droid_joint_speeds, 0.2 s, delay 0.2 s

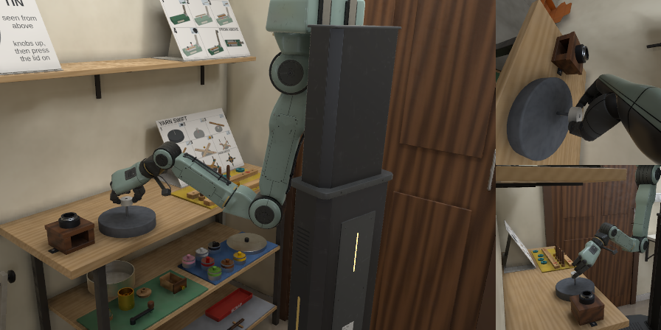R joints -39 2 117 -9 -68 -46, 538 298 919, 61 -23 -76, 35 94 0, 17, tips 20 32 148, 20 82 150, 8 54 75, -13 51 67. Torso joints 660. Base. Camera -822 855 1504, 75 -59 -30, -61 -79 2

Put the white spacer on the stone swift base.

[0.00, -0.06, -0.15, -0.01, 0.21, 0.04, 0.98, 0.000, 0.000, 0.000, 0.000, 0.000, 0.000, 0.000, 0.000, 0.000, 0.000, 0.000, 0.000, 0.000, 0.000, 0.000, 0.00]
